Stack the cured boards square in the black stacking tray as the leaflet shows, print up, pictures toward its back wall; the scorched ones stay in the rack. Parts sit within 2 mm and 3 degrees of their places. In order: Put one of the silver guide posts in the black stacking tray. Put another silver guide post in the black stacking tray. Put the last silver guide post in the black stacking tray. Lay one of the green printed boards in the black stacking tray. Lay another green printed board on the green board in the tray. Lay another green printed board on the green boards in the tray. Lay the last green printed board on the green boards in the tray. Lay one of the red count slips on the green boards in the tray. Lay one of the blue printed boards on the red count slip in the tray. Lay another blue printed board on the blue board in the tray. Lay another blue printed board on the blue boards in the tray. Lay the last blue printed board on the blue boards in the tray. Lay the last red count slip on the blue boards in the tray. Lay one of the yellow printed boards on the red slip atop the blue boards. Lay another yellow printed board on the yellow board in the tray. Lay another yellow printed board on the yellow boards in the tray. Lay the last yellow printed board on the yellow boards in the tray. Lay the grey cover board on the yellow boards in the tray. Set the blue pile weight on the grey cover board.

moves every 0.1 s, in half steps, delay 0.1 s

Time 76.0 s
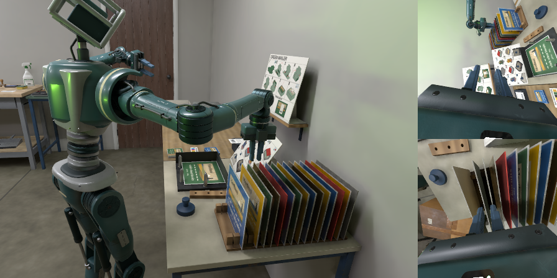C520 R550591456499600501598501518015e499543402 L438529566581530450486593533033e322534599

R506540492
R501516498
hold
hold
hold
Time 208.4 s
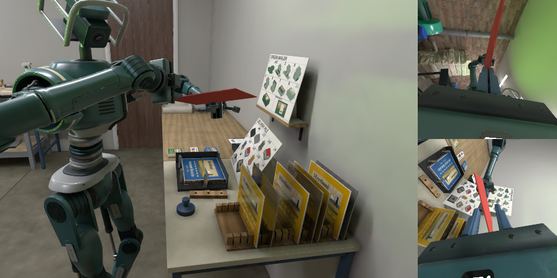C520 R485529449529530591489407534033e417533349 L511547496488467406489407535002e463547596

B500501589
B500501588
B501500588
B501500586
B501500584
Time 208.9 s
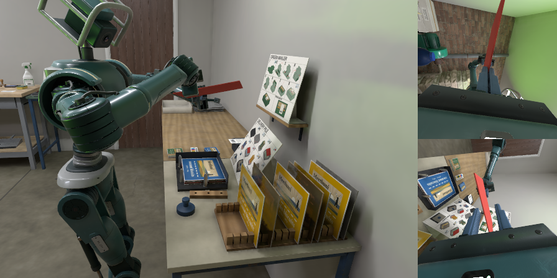C520 R490529480499530595479407529033e458533363 L500547533518467407479407529002e423547613

B500501582
B500500580
B500500576
B501500572
B501501568
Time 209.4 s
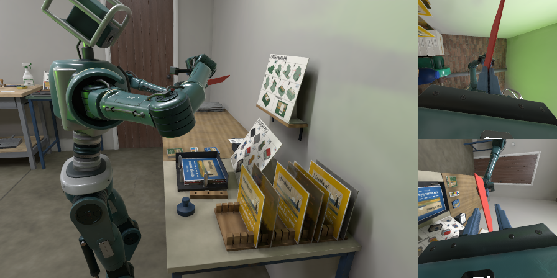C520 R487529509471530591471407521033e490533387 L481547562544467417471407522002e384547616

B501500564
B500500559
B500500554
B500500548
B500500542
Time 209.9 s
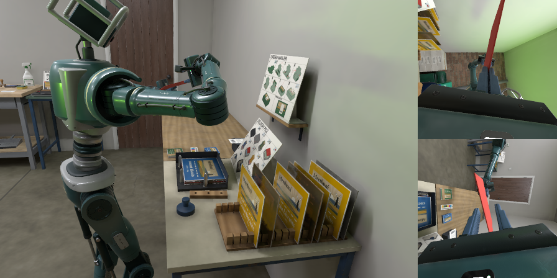C520 R478529529452530582467407514033e509533412 L461547579562467429467407515002e354547611

B500500535
B501500529
B501500523
B500500517
B500501510
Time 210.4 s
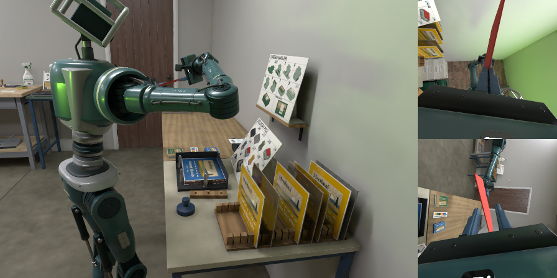C520 R472529540442530576465407510033e517533427 L448547587570467437465407511002e339547605

hold
hold
hold
hold
hold
